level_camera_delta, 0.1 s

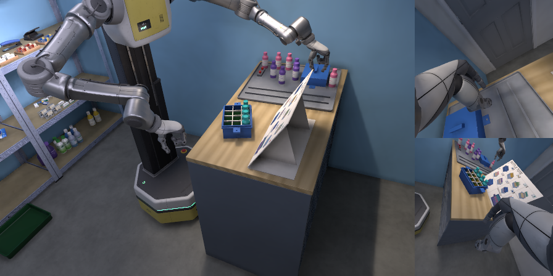R -200 719 866, 0 100 0, 88 0 48, 31, tips 13 18 134, 16 83 135, 7 47 80, -11 44 71. L 484 715 1378, -1 100 -1, -95 -1 32, 17, tips 15 -27 135, 16 -74 136, 7 -47 80, -11 -44 71. Base. Camera 1700, -7 62 78, 99 11 0

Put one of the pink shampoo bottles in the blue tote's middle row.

R500500500t500500500i500500500m500500500r500500500 L544497531500492499499t500500500i500500500m500500500r500500499 B500500500
